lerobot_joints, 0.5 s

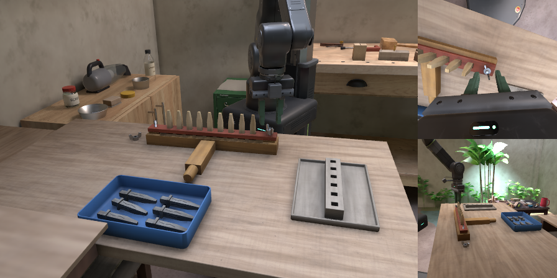R joints -45 24 111 0 46 -1, 353 202 96, 0 0 -100, -72 69 0, 36. Torso joints 462. Base. Camera 1161 692 469, -68 -61 -41, -65 76 -4
{"j1.pos": -45.2, "j2.pos": 23.6, "j3.pos": 110.6, "j4.pos": -0.1, "j5.pos": 45.9, "j6.pos": -0.7, "grip.pos": 32, "t1.pos": 462.5, "forward.pos": 0.0, "left.pos": 0.0, "turn_left.pos": 0.0}

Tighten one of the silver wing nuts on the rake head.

{"j1.pos": -45.2, "j2.pos": 23.7, "j3.pos": 110.6, "j4.pos": -0.2, "j5.pos": 45.8, "j6.pos": -66.0, "grip.pos": 32, "t1.pos": 462.5, "forward.pos": 0.1, "left.pos": 0.0, "turn_left.pos": 0.0}
